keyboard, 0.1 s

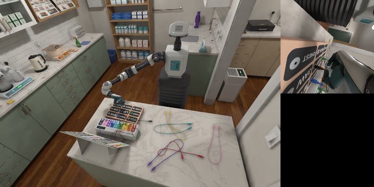R -277 939 849, 22 47 -85, 97 0 25, 5, tips 18 32 106, 18 62 108, 7 43 74, -10 41 66, -21 39 60. Base. Camera 1898, -6 68 73, 100 9 0

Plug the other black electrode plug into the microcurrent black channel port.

> r11 w3 i2 e1 l2
